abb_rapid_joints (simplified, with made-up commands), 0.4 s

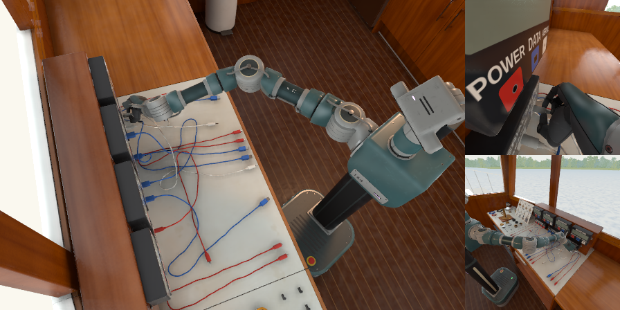R joints 83 76 -101 58 -130 56 -54, 511 -756 880, 48 -20 -85, -39 -92 0, 3, tips 14 36 105, 18 62 108, 7 45 63, -10 43 56, -22 42 51. Torso joints 644. Base. Camera 745 -11 1985, -35 -30 -89, -76 65 8
MoveAbsJ [83.0,76.2,-101.2,57.8,-130.5,56.3,-53.7], v10, fine, tool0;
g_MoveTo 2.8;
Set_thumb [14.2,35.8,104.8];
Set_index [18.0,62.5,108.2];
Set_middle [6.7,44.7,62.8];
Set_ring [-9.9,42.8,55.9];
Set_little [-22.3,41.6,50.8];
Set_torso [644.3];
Set_base [0.0,0.0,0.0];

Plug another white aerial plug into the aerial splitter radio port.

MoveAbsJ [83.9,78.5,-100.9,60.1,-128.1,58.1,-61.8], v60, fine, tool0;
g_MoveTo 12.3;
Set_thumb [16.2,28.1,105.6];
Set_index [17.0,67.0,107.7];
Set_middle [6.7,44.0,69.9];
Set_ring [-9.8,40.5,61.5];
Set_little [-21.4,39.6,55.8];
Set_base [-0.2,0.1,-0.1];
